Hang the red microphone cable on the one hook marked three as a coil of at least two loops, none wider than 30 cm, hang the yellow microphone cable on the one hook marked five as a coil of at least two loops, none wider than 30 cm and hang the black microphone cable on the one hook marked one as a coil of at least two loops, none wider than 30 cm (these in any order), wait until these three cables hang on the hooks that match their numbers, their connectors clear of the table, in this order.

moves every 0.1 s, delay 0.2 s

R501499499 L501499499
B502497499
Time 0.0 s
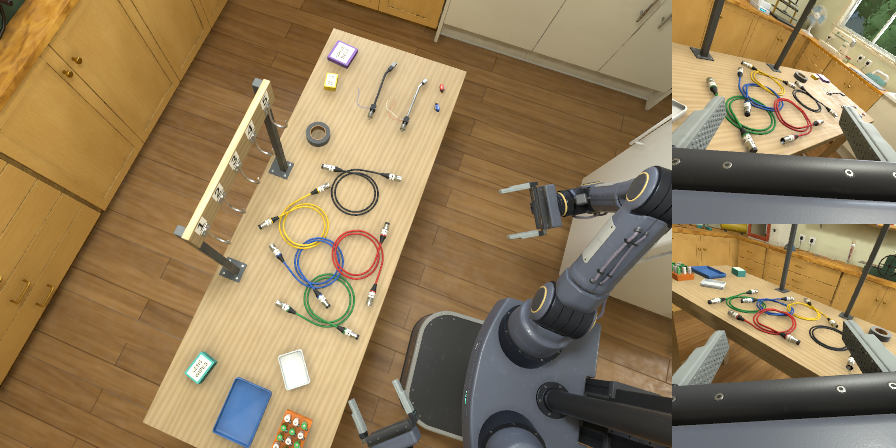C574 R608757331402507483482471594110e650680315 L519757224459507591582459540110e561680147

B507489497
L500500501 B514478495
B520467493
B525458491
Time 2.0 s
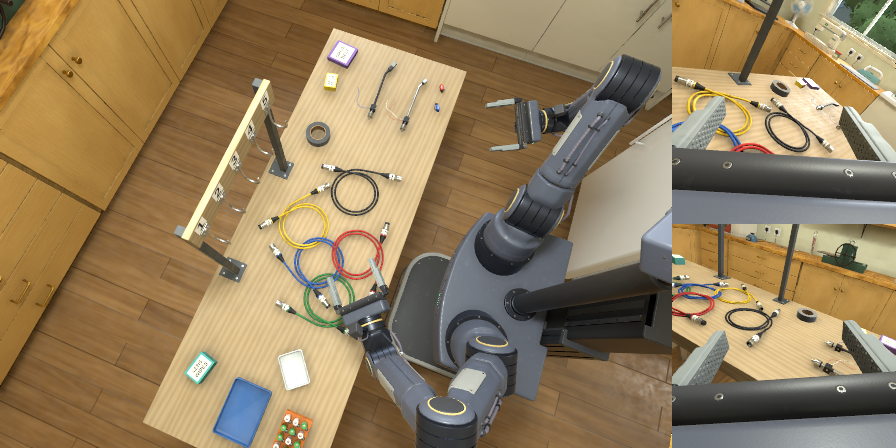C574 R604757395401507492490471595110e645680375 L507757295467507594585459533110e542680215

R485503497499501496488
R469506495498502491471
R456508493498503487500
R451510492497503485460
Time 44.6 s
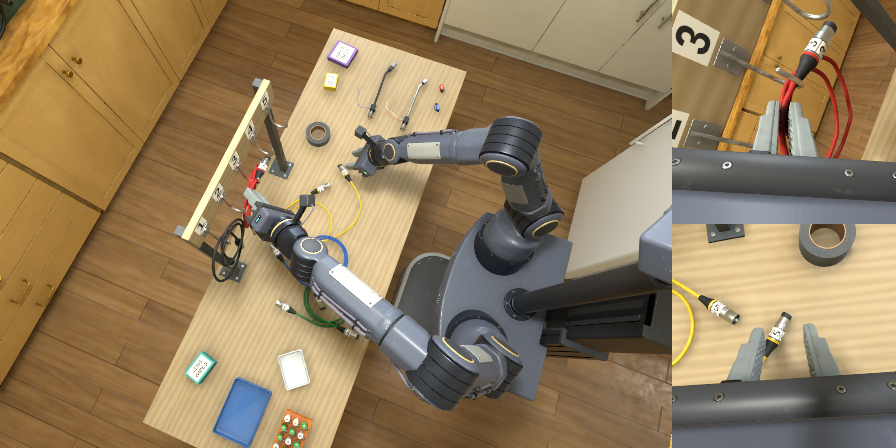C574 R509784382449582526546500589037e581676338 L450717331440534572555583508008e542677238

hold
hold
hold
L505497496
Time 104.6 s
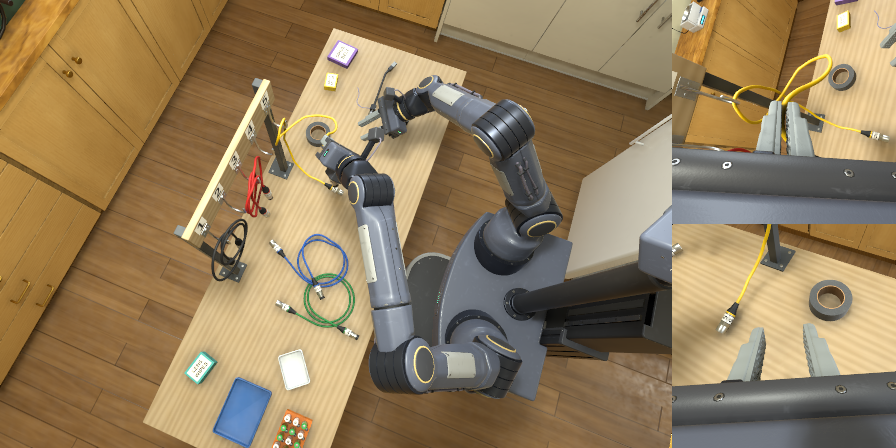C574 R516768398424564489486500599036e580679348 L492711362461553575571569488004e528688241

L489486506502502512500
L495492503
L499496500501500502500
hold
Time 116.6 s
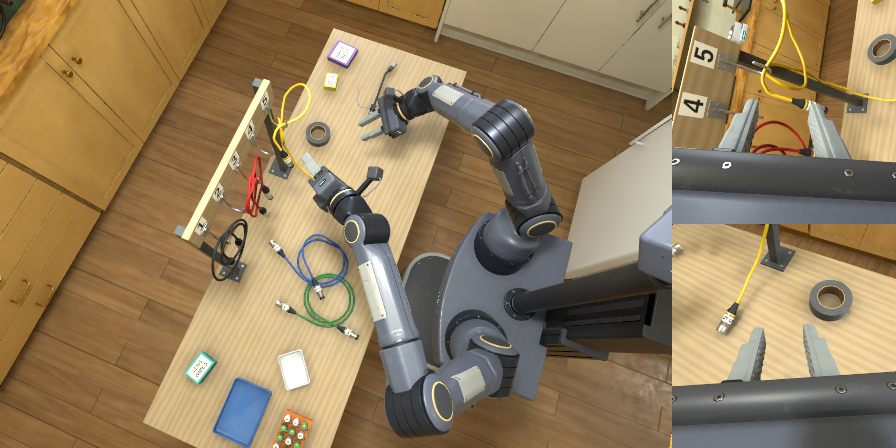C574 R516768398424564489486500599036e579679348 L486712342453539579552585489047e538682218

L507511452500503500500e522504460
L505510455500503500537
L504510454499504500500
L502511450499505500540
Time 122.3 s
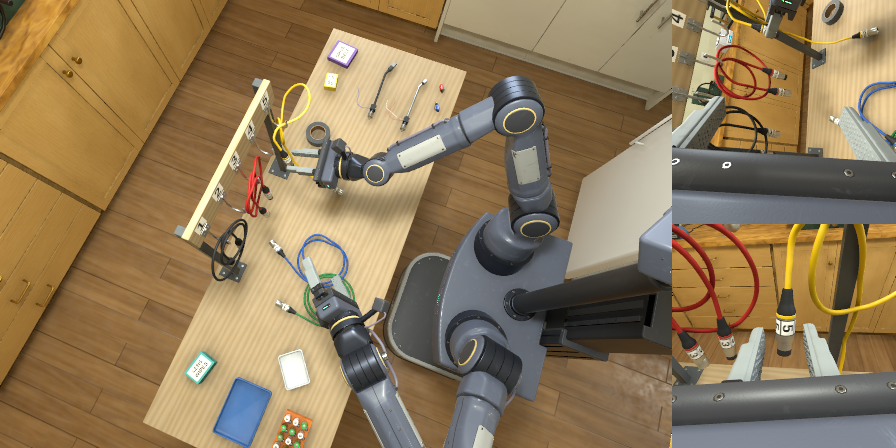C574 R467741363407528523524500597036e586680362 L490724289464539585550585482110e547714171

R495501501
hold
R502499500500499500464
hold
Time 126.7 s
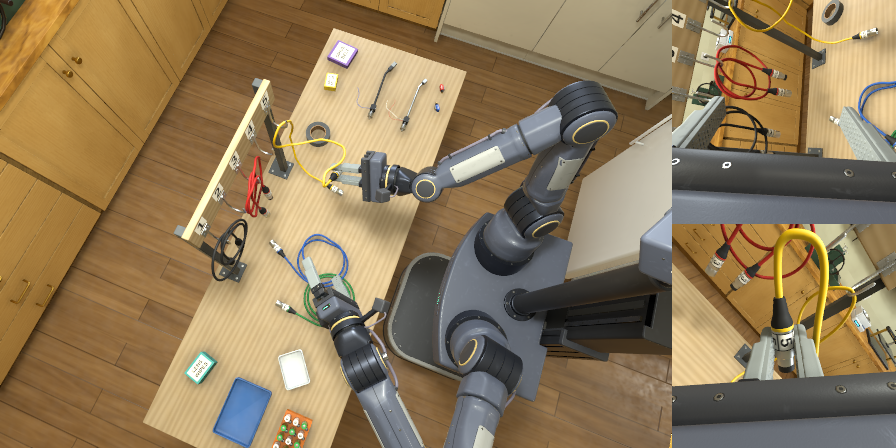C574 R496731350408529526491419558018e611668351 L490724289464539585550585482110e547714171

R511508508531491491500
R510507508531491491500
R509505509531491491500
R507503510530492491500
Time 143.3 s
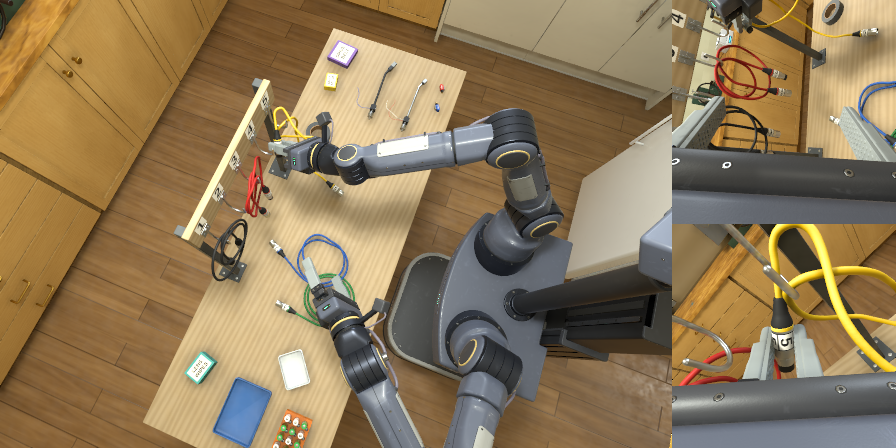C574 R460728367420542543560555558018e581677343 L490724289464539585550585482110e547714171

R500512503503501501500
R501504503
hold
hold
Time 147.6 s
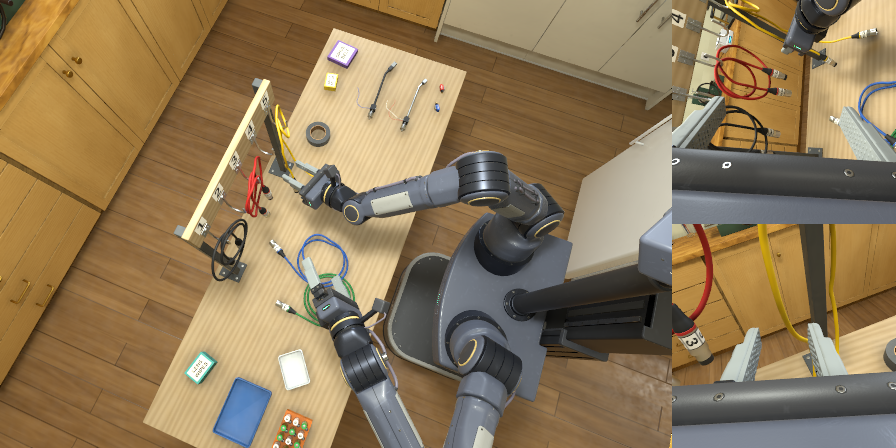C574 R471753362421528554559511580045e573681327 L490724289464539585550585482110e547714171

R541476499504489496500
R539476500504489496500
R535479500503490497500
R529483500503491498500
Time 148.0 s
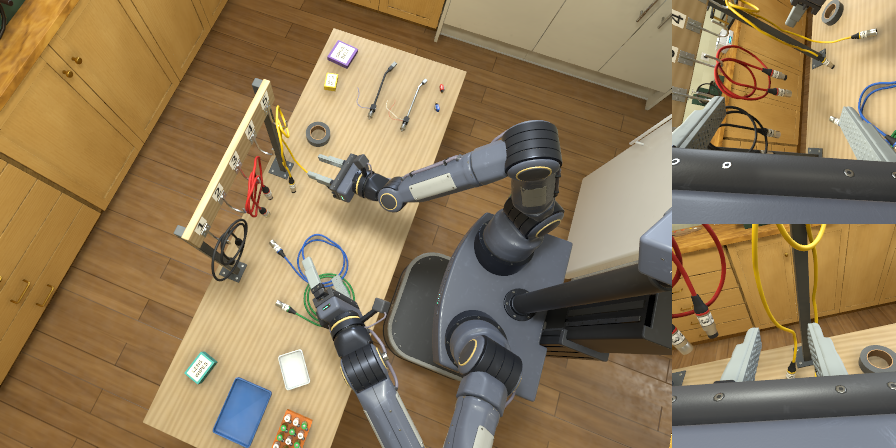C574 R486744361415530544547505588045e588672334 L490724289464539585550585482110e547714171

R519488500502494499500
R509494501
hold
hold
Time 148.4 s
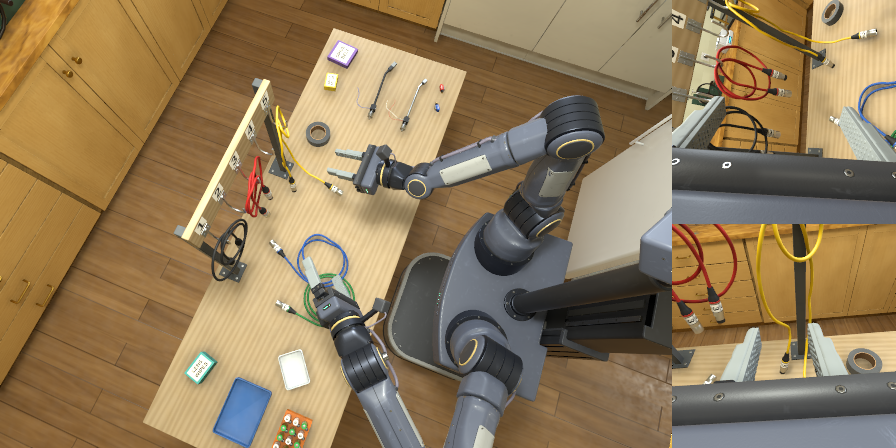C574 R496738361412530535537501593045e605667343 L490723289464539585550585482110e547714171

hold
R501499500
R500500501506498498500
R499503503517494494500
R498505504527490491500e491501491
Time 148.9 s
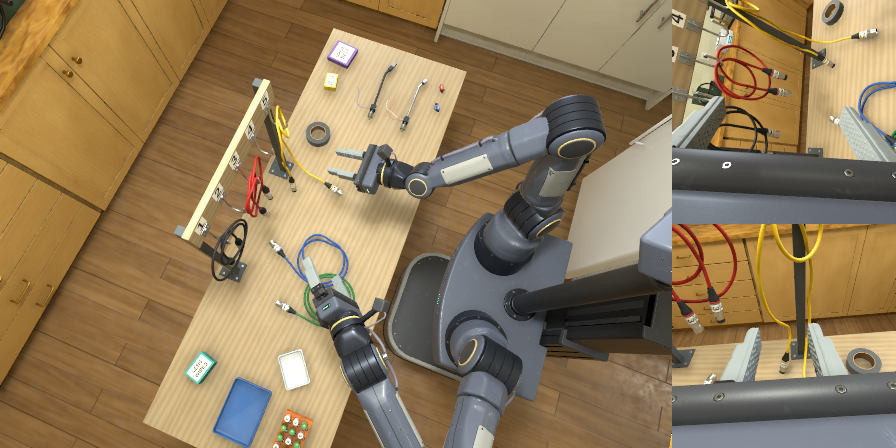C574 R496738361412531535537501593045e606667343 L490724289464539585550585482110e547714171

R497507504534486489500e488501489
R496508504537485489500
R496508505538485489500
R496508505539486489500
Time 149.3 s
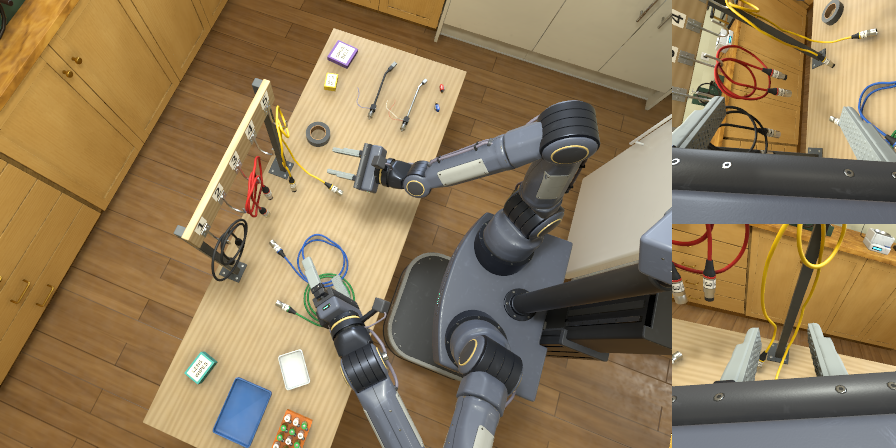C574 R495740362411529534522463590045e603667340 L490723289464539585550585482110e547714171

R496508505539486489500
R495509504538486489500e483505485
R495509505540486489500e481507482
R494509505540486490500e480508482
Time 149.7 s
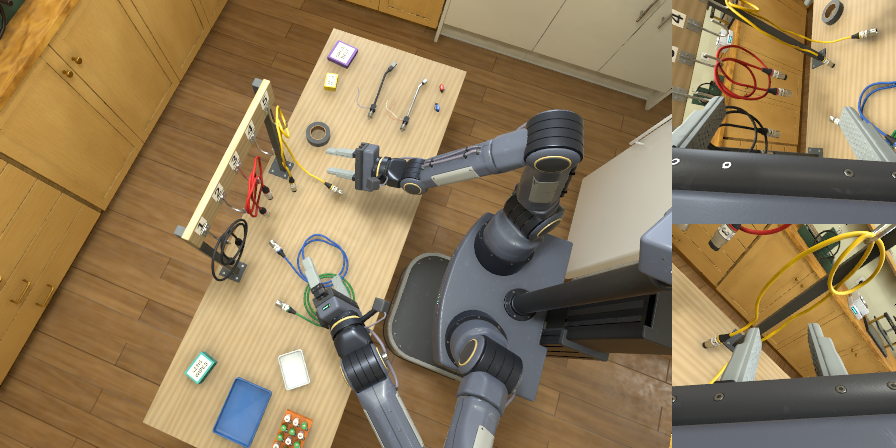C574 R492744364408526530492415552045e595669335 L490724289464539585550585482110e547714171

R494509505539487491500
R494510504540487492500
R494509504539487492500e475514479
R493509504539487493500e474516478
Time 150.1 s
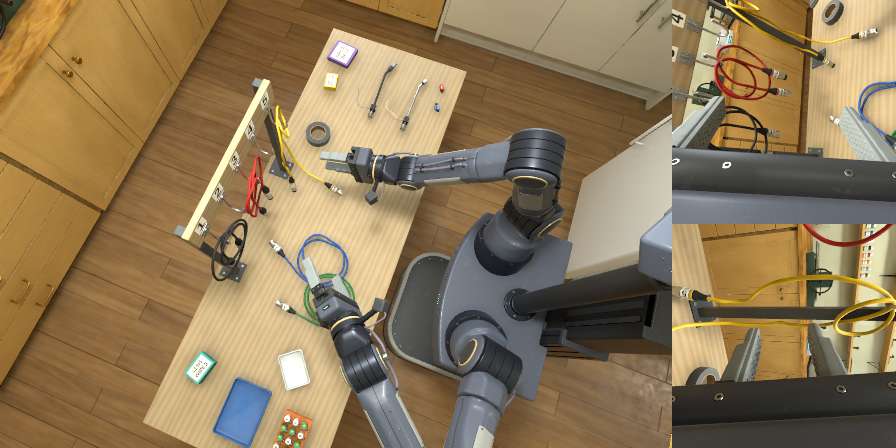C574 R490748366407524527474403499045e588672329 L490724289464539585550585482110e547714171

R492509504540487493500e473520477
R492509504540487494500e472523477
R492508503540487495500e472526478
R492509503541486496497e471529479
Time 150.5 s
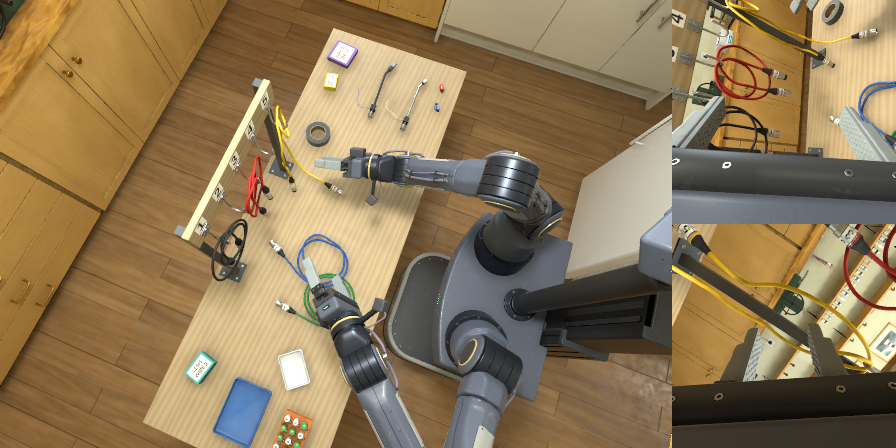C574 R486752367405521522470425441045e577679320 L490724289464539585550585482110e547714171

R492509504540486496500e472532481
R491508504540486496500e473534483
R491508503541486497500e474536484
R491508502539486498500e476536487
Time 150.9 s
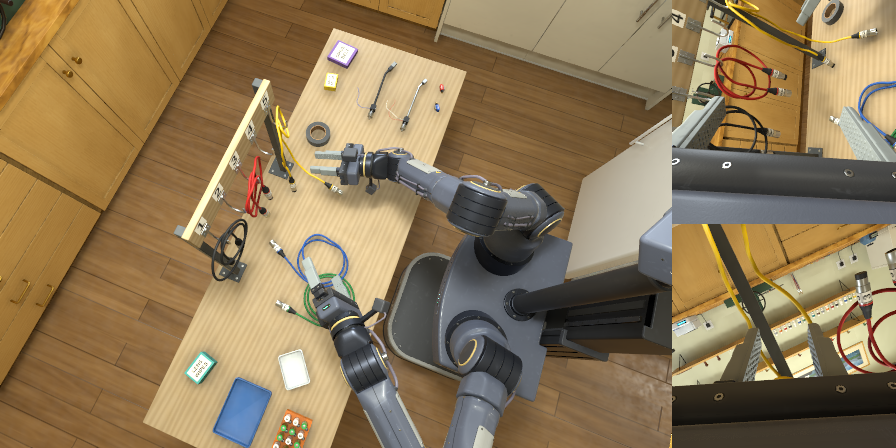C574 R482756369403518514482475405045e565691311 L490724289464539585550585482110e547714171

R491508503539485498500e478537490
R493507503534487498500e482533493
R495506502528490498500
R497503501518494499500
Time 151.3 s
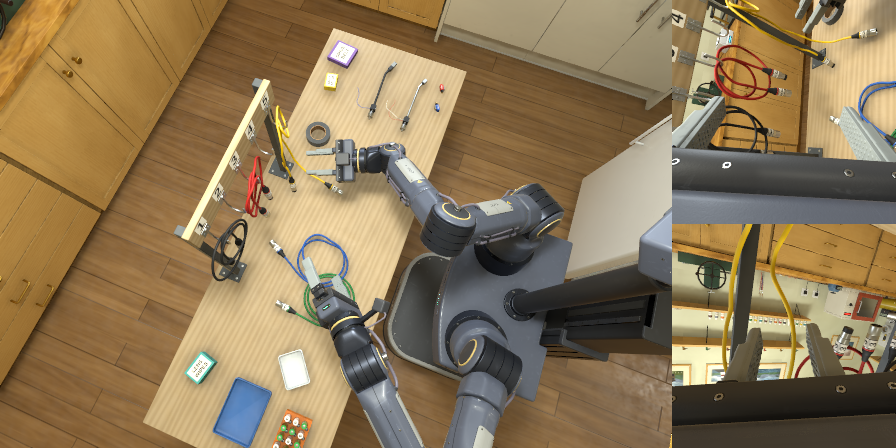C574 R477760369402518503503534406042e555706306 L490724289464539585550585482110e547714171

R499501501508497500500
hold
hold
hold
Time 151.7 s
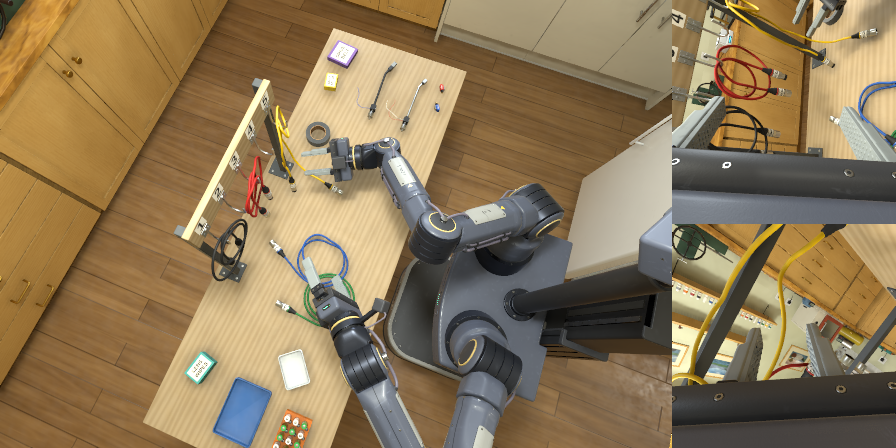C574 R475762370402520498514559421042e551714304 L490724289464539585550585482110e547714171

R492501500
R482503500
R478505501500501500500
R479505501e494512502
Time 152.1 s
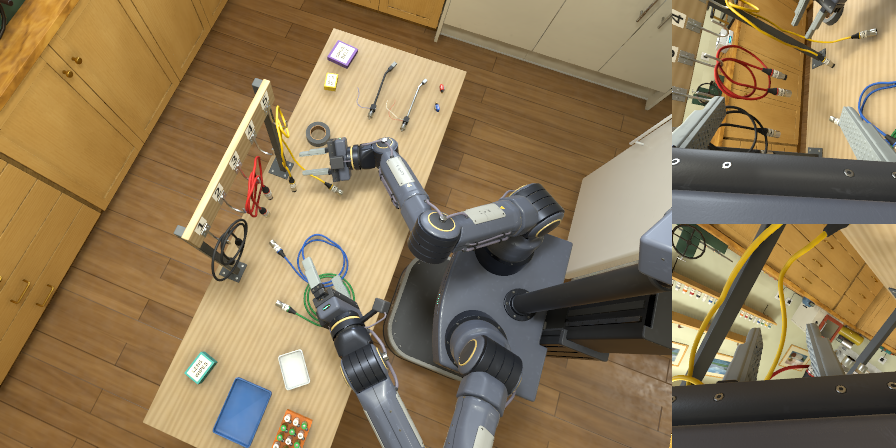C574 R471762370402520498514559420042e551715305 L490724289464539585550585482110e547714171

R479504500
R481503500
R489502501
R497500501
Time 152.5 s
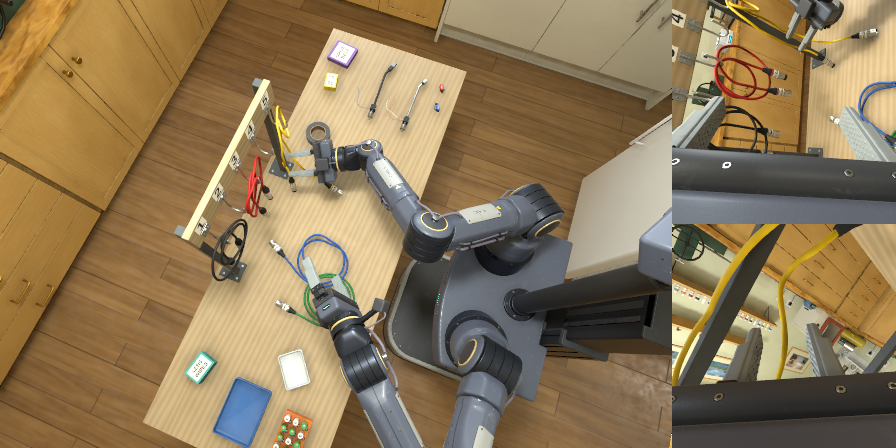C574 R463764370402520499513559420042e549718306 L490724289464539585550585482110e547714171

hold
R501499500500500500460
R501499500
hold
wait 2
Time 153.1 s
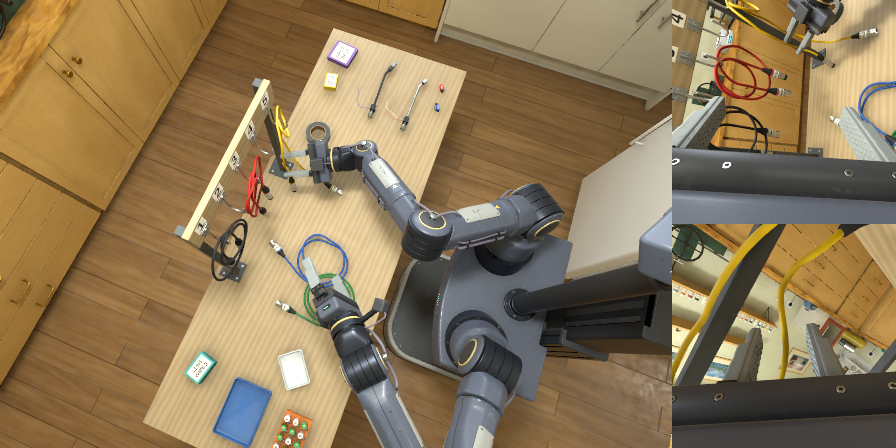C574 R461765370402520499513559420042e548719307 L490724289464539585550585482110e547714171

hold
hold
hold
hold
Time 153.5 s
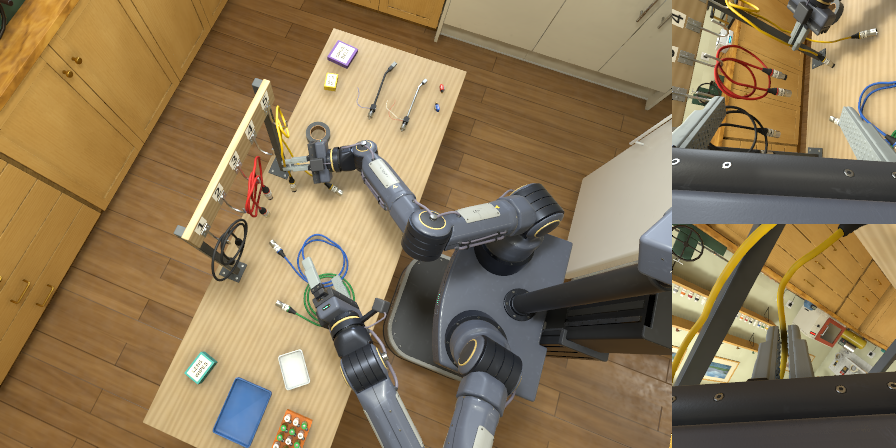C574 R461765370402520499513559420006e548719307 L490724289464539585550585482110e547714171

hold
R504491498493505499500
R507482496485510498500
R509475494480514498500
R510472494477516497500e527461490
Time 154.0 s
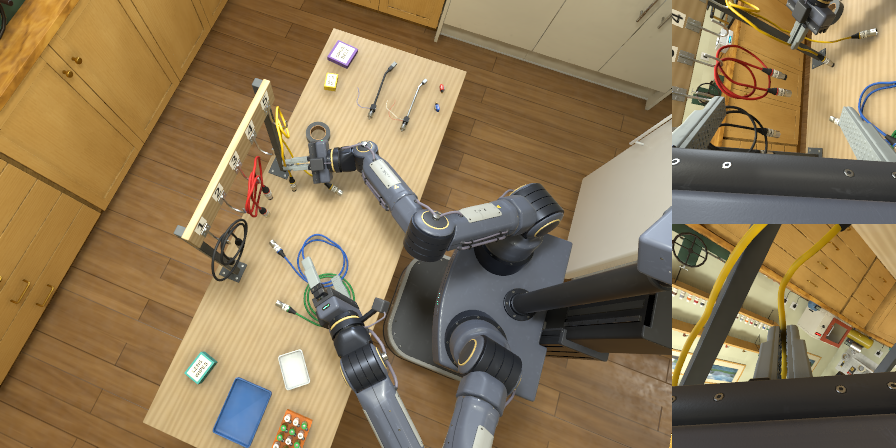C574 R461763369402521502510553416005e549717306 L490724289464539585550585482110e547714171

R510470494476516497500
R509469494476515498500
R508468495476513499500
R508466496476512500500
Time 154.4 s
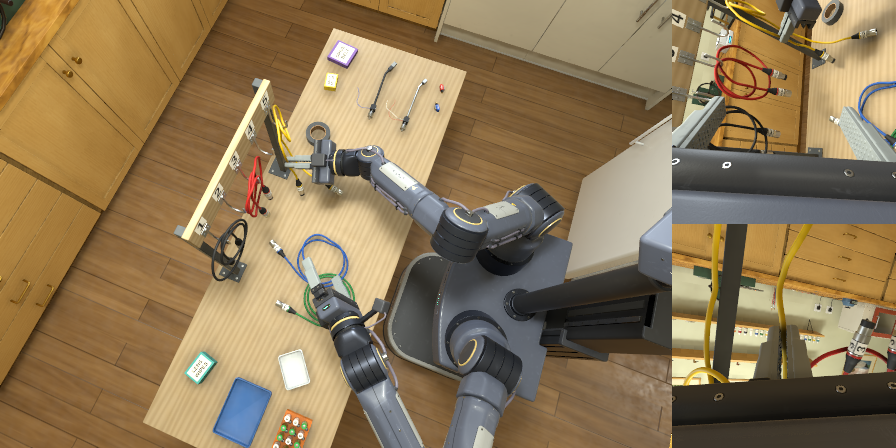C574 R465751366405528516490522403005e561700302 L490724289464539585550585482110e547714171

R507464497476511502500
R506464498477510503500e533468530
R505464499477508504500e531473534
R505462500475507506500e532476541
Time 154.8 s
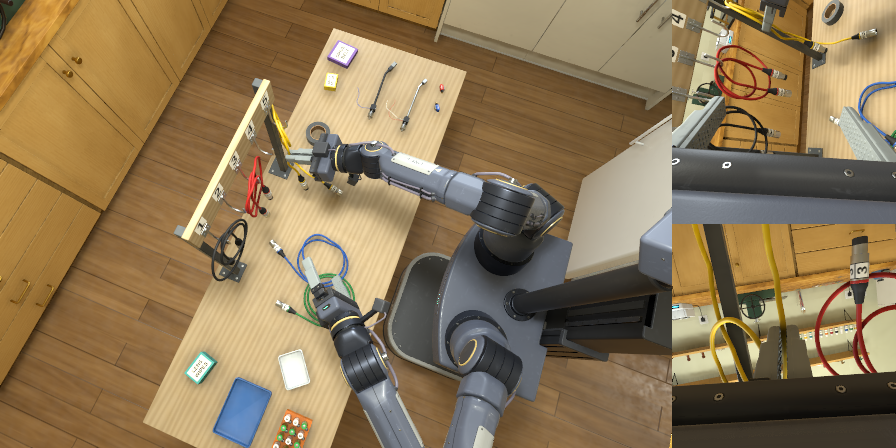C574 R468737365408533521473487404005e576682311 L490724289464539585550585482110e547714171

R505462501474507507500
R504463501473506507500
R503466502472505508500
R503468503472503509500
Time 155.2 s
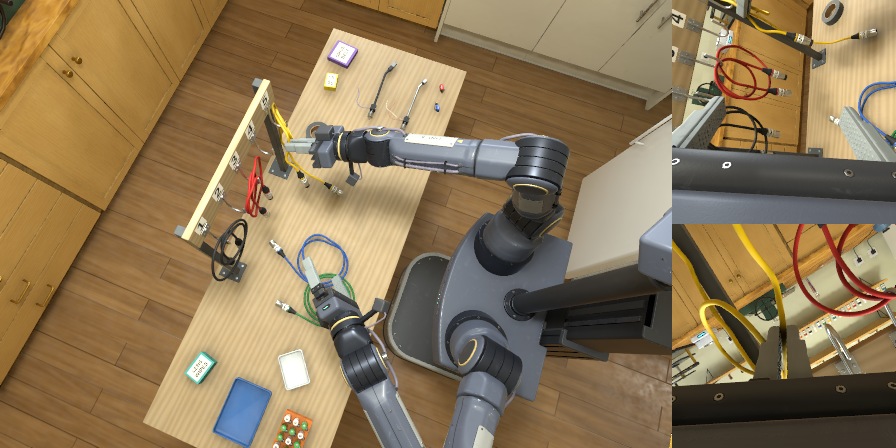C574 R469722364407533519466451420005e590672327 L490724289464539585550585482110e547714171

R503470503472502510500
R503471503472502510500
R503475503472502511500
R503477504472502511500
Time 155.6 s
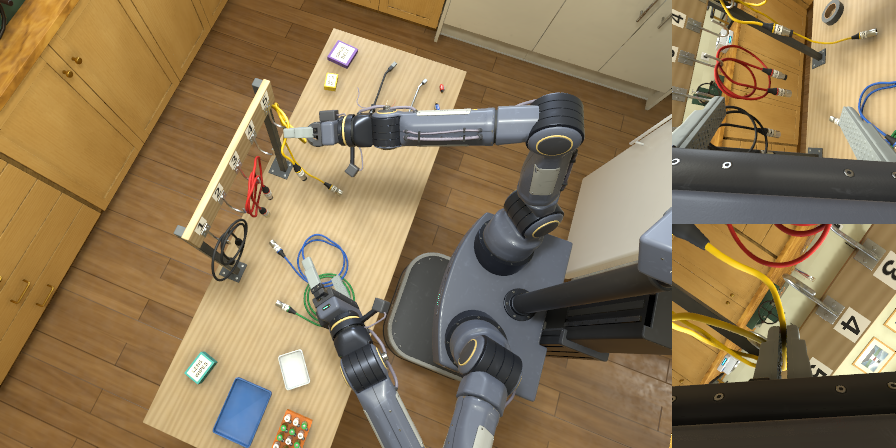C574 R470709365404526511472419449005e599669346 L490724289464539585550585482110e547714171

R504481506472503511500
R505484510472504511500
R507488512473505512500e502498497
R509493514474506512500e501498495
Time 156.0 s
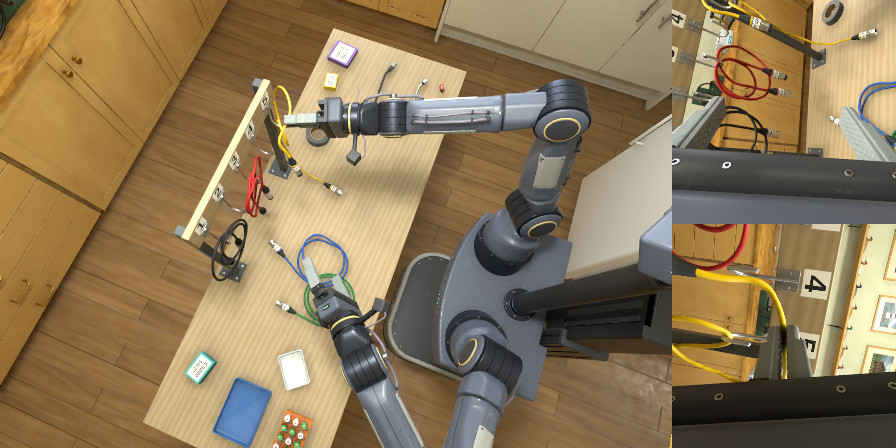C574 R471700367401514507485402488005e603670353 L490724289464539585550585482110e547714171

R510496515473506512500e501499496
R511498517473507512500
R511499516473507512500
R510501515473507512500
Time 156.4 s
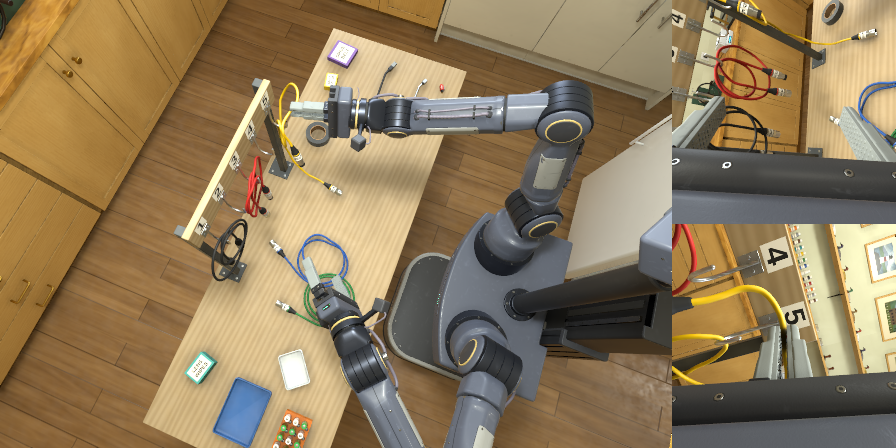C574 R474697374401500512503404528005e605669352 L490724289464539585550585482110e547714171

R509503513474507513500
R508504511475507514500
R508505509475507514500
R507506508475507514500
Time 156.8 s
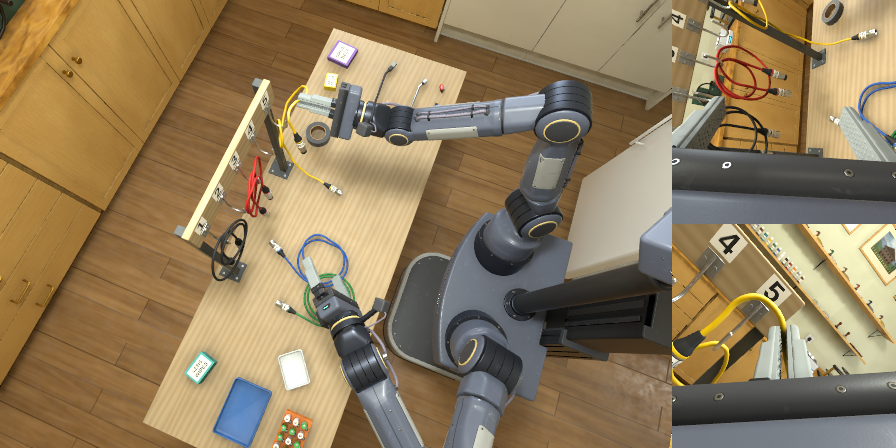C574 R478698380404489525524424561005e604670353 L490724289464539585550585482110e547714171

R507507507475508515500e486502494
R506508506475508515500
R506508505475507515500
R507508506477507514500
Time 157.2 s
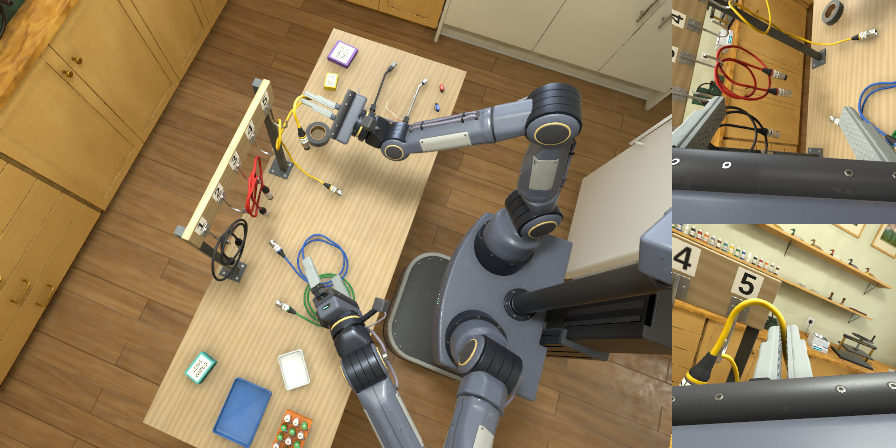C574 R481701383411481541545458579005e600671352 L490723289464539585550585482110e547714171

R506507506480506512500
R505506504484505510500
R503502503491503506500
hold
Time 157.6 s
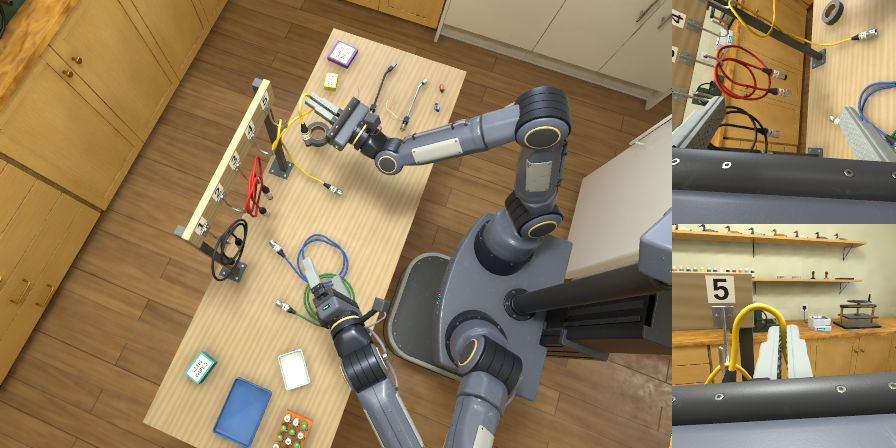C574 R483705385420480556558497582005e594672351 L490724289464539585550585482110e547714171

R501499500
hold
hold
hold
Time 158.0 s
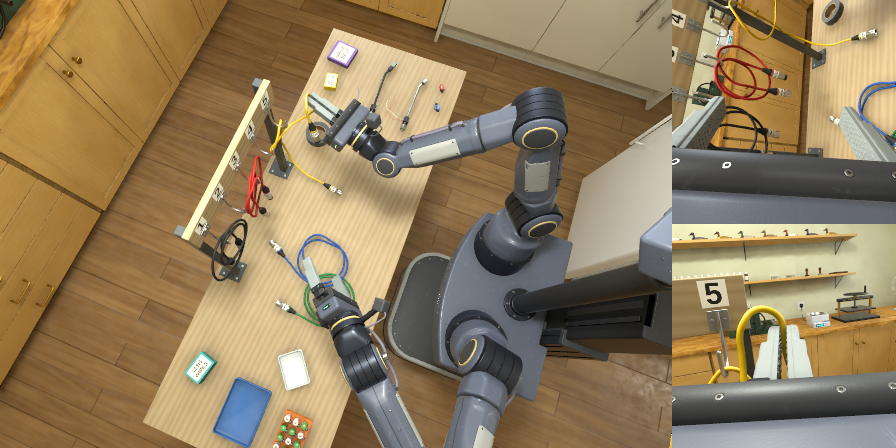C574 R483705385421480558559500581005e594672351 L490724289464539585550585482110e547714171

hold
hold
hold
hold
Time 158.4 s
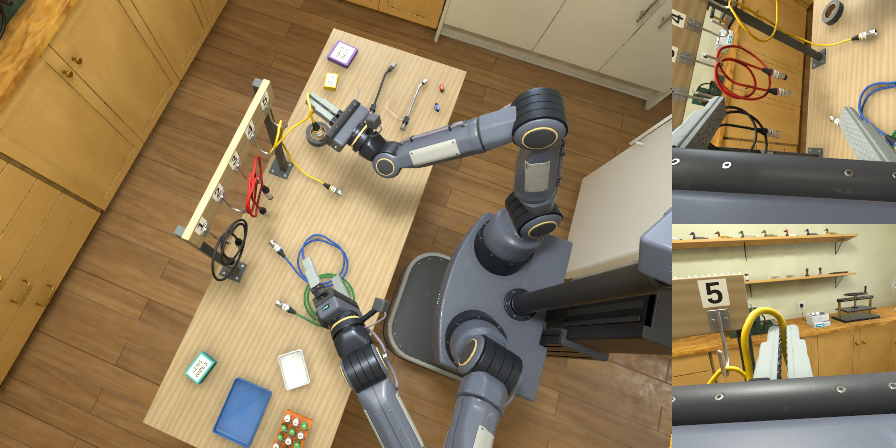C574 R483705385421480557559500581005e594672351 L490724289464539585550585482110e547714171

hold
hold
hold
hold
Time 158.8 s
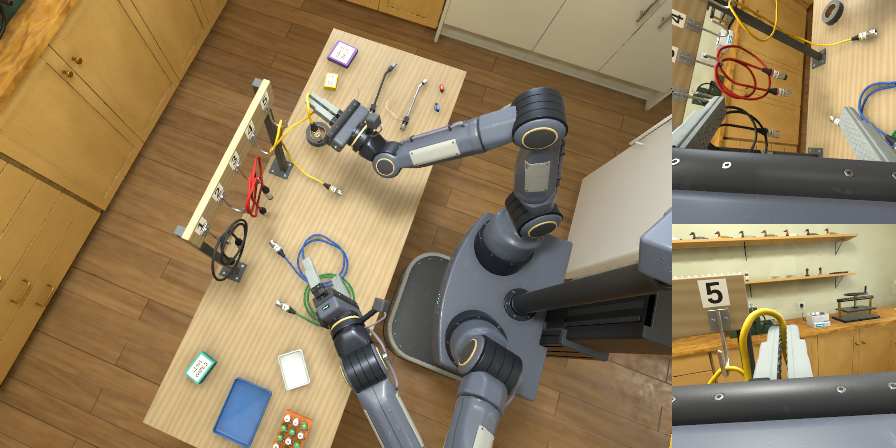C574 R483705385421480557559500581005e594672351 L490724289464539585550585482110e547714171

hold
hold
hold
hold
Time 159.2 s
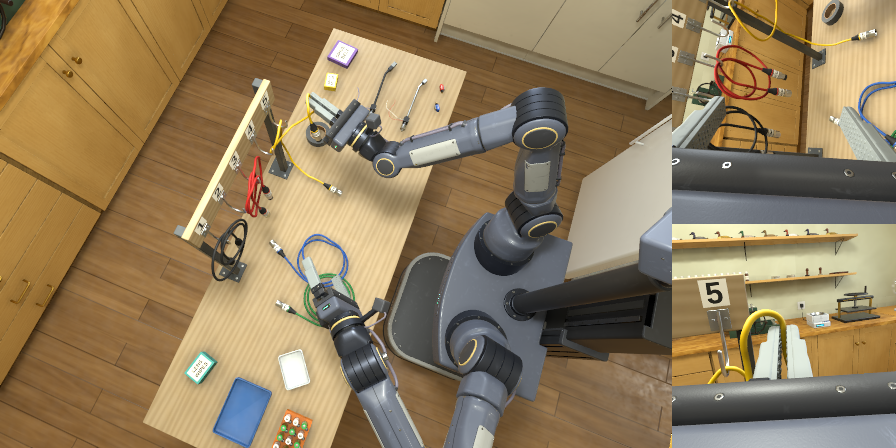C574 R483705385421480557559500581005e594672351 L490724289464539585550585482110e547714171

hold
hold
hold
hold
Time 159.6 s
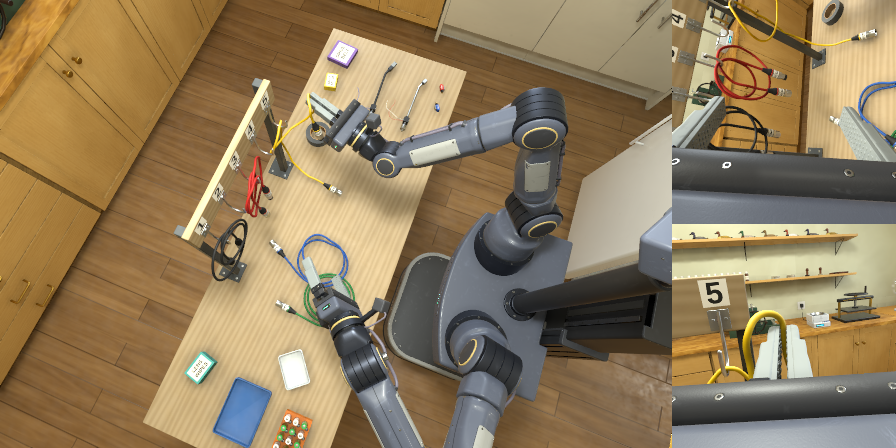C574 R483705385421480557559500581005e594672351 L490724289464539585550585482110e547714171

R500498497508497496500
R498496493517494492500
R498496491522492489500
R497496489524491487500
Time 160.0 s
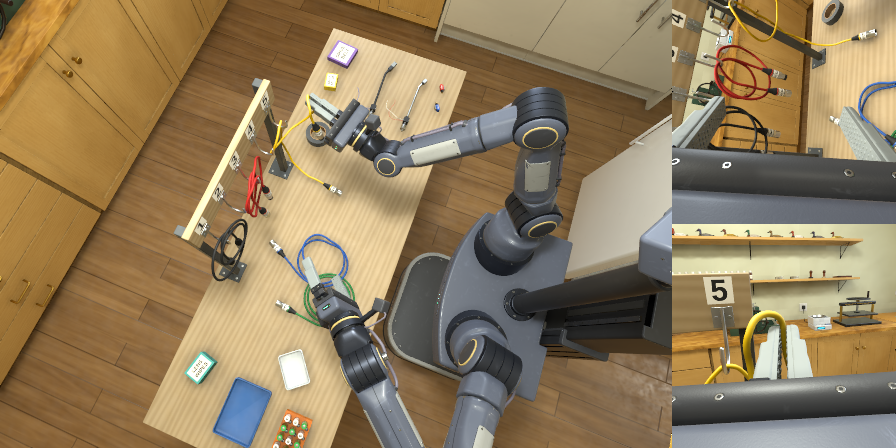C574 R482705384417478552555487583005e595672351 L490724289464539585550585482110e547714171

R497496489525490487500e510497501
R497497489526490487500
R497497488525491487500
R497497489525491487500
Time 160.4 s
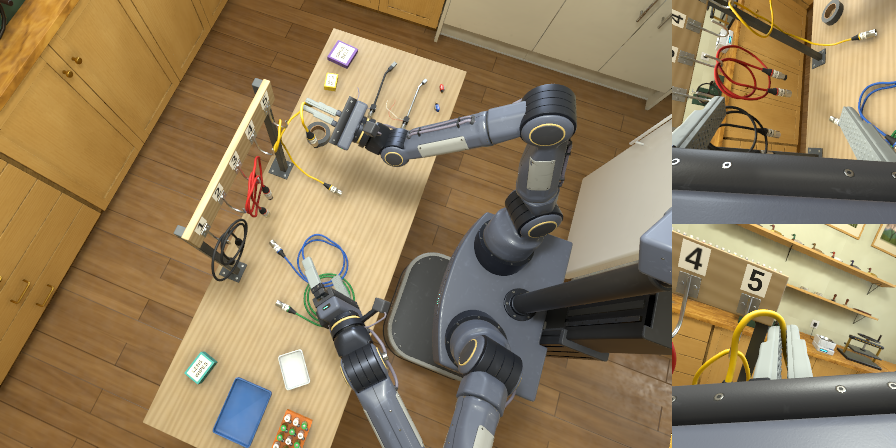C574 R481704380408479534540453579005e598671352 L490724289464539585550585482110e547714171

R498498489525490487500
R498498490524491488500
R499498491521492489500
R499498493518494491500
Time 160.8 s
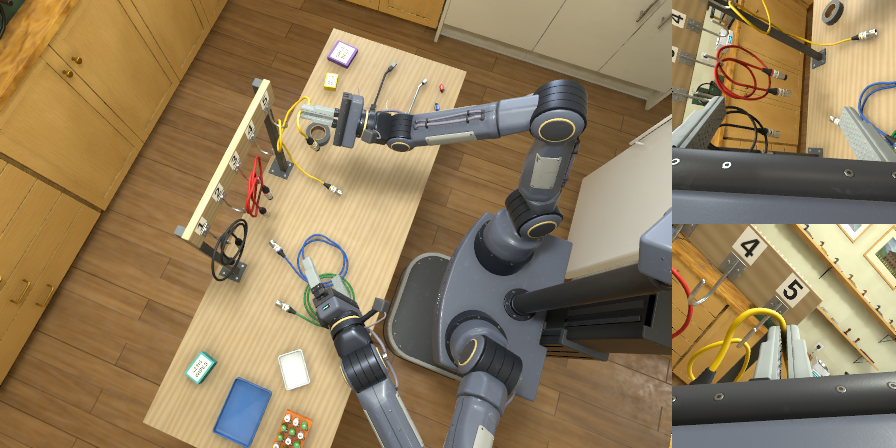C574 R478703374401491513515418556005e604670354 L490724289464539585550585482110e547714171

R500499496510496495500
R501499499503498498500
hold
hold
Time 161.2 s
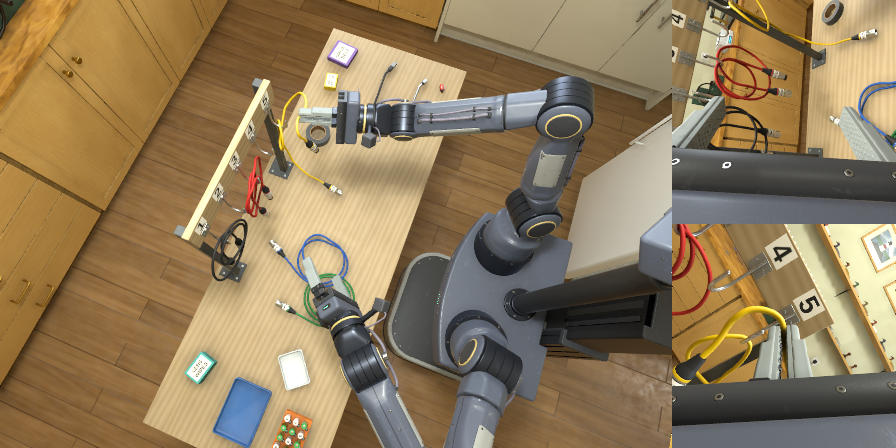C574 R478703372400498506504409542005e606670355 L490724289464539585550585482110e547714171

hold
hold
R501499499
hold
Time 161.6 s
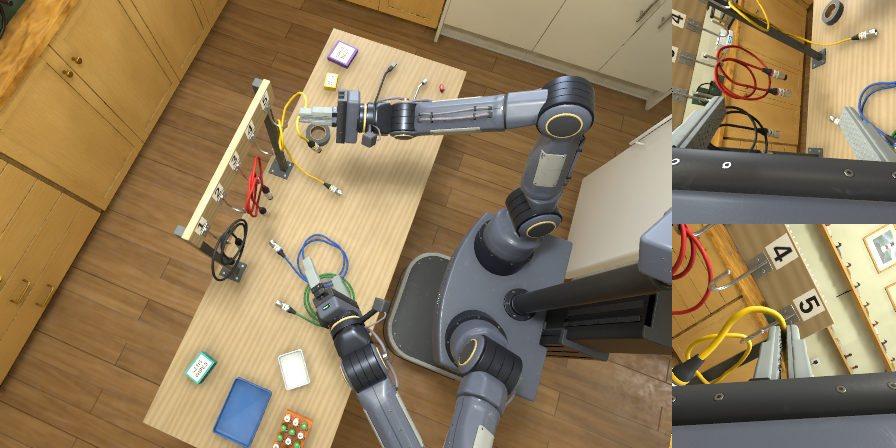C574 R478703372400498506504409542005e606670355 L490724289464539585550585482110e547714171

R501500499
hold
hold
hold
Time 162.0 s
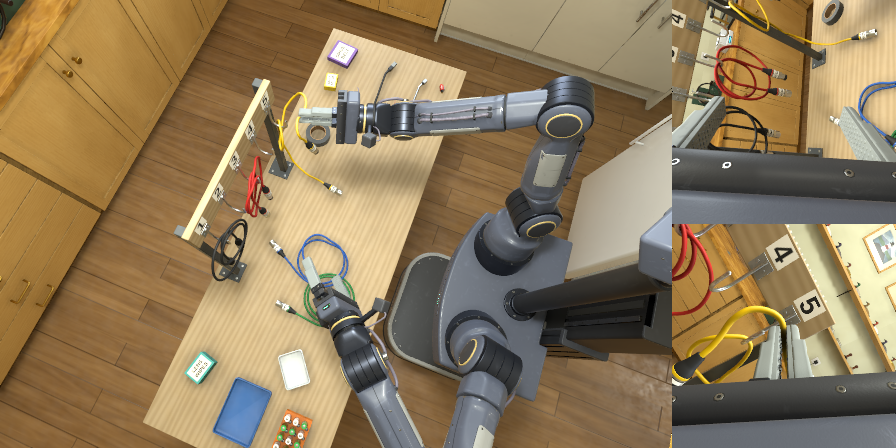C574 R478703372400498506504409542005e606670355 L490724289464539585550585482110e547714171

hold
hold
hold
hold
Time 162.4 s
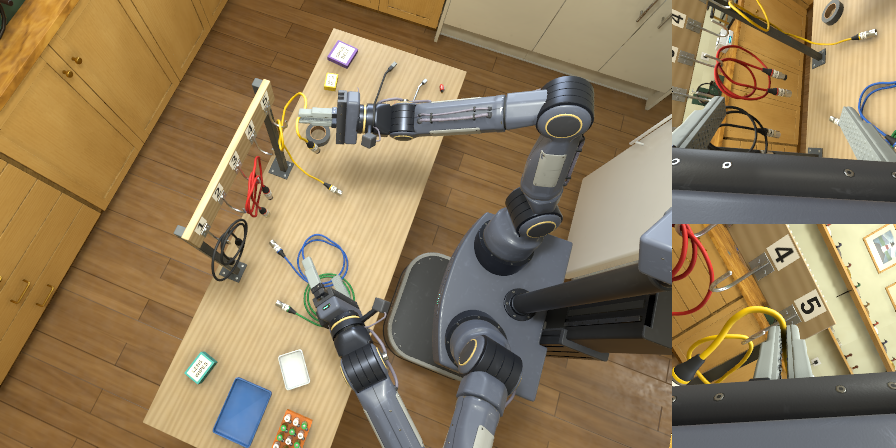C574 R478703372400498506504409542005e606670355 L490724289464539585550585482110e547714171

hold
R493499503
R484499505501500500500
R480499507502500500500e479505497
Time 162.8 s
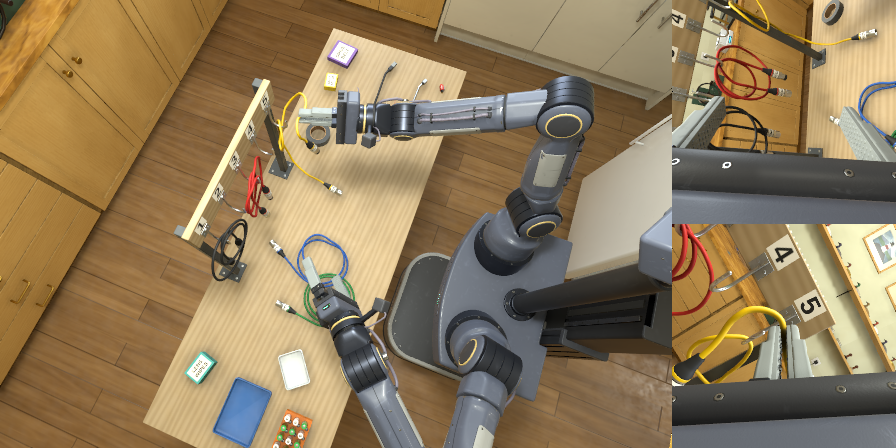C574 R477703372400498506504409542005e605670355 L490723289464539585550585482110e547714171

R481499507502500500500
R482500507502500500500
R484502509503500499500
R490505510504500499500
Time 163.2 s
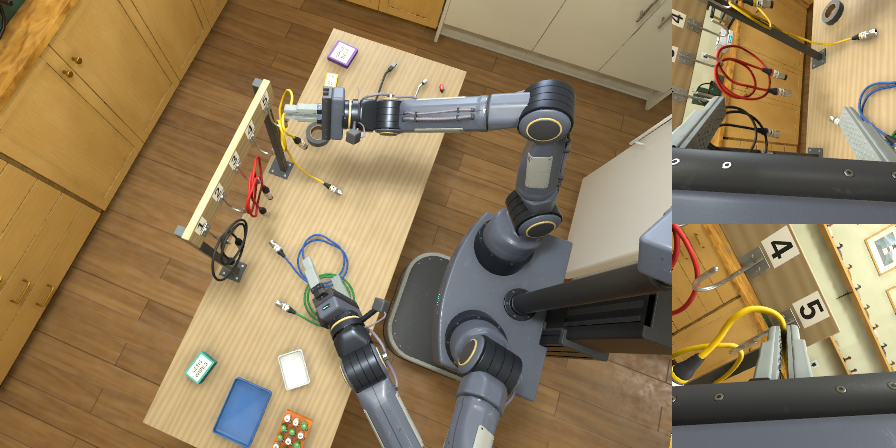C574 R469703375400498506504408540005e598672354 L490724289464539585550585482110e547714171

R497508511505500498500
R501510508505500498500
R502511505504499499500
R502513502503499499500
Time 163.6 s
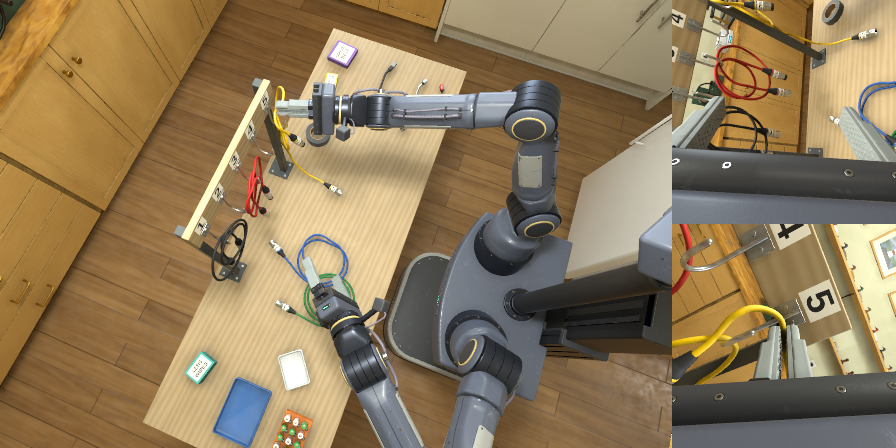C574 R465706379400501506501406534005e593674356 L490724289464539585550585482110e547714171

R502513501503500499500
R501513500503500499500
R501512499503500499500
R501508501502500499500
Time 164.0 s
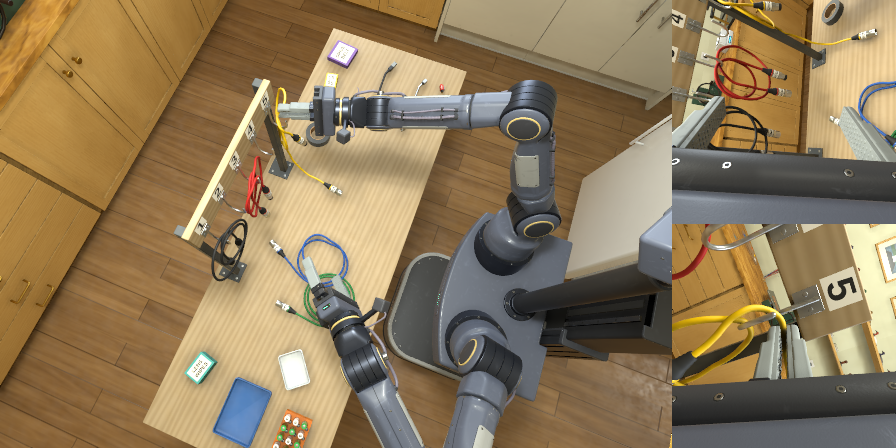C574 R465711380400502505499404529005e591675357 L490724289464539585550585482110e547714171

hold
hold
R502499500
hold
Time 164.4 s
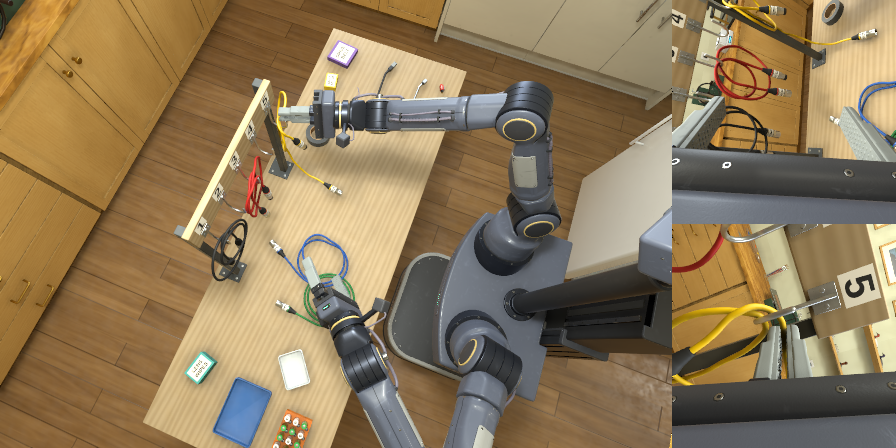C574 R465714380400503505498404527005e590676357 L490724289464539585550585482110e547714171

hold
hold
hold
hold
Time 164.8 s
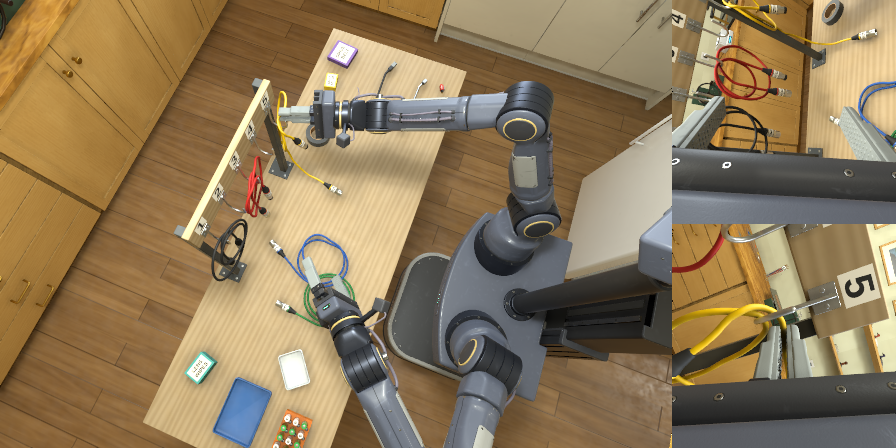C574 R465714380400503505498404527005e590676357 L490724289464539585550585482110e547714171

hold
hold
hold
hold
